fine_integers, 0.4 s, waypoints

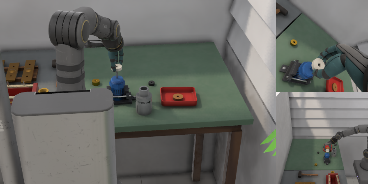R 461 -133 143, 0 0 -100, 94 -35 0, 29, tips 13 18 104, 20 59 105, 5 60 105. Base. Camera -970 -88 935, 84 -7 -53, -9 -100 -1
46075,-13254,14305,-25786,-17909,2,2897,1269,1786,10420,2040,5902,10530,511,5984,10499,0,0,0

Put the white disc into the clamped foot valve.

46062,-13294,10495,-25730,-17968,-51,1478,1384,3585,9967,1905,4983,10322,495,5028,10189,-13,-3,-3
